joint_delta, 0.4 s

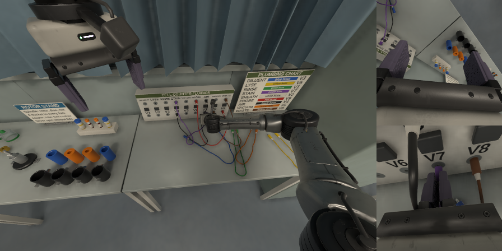R joints 70 69 -92 101 11 -64 -82, 583 -507 60, 72 -51 -48, -57 -82 0, 6. L joints 137 -1 -106 64 139 -98 62, 467 -74 475, 0 0 -100, 0 100 0, 94. Torso joints 256. Base. Camera 216 -49 604, 51 -44 -74, -65 -76 0

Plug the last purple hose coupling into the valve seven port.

R511499506482520511479494 L497491499479497495492500 B500500500
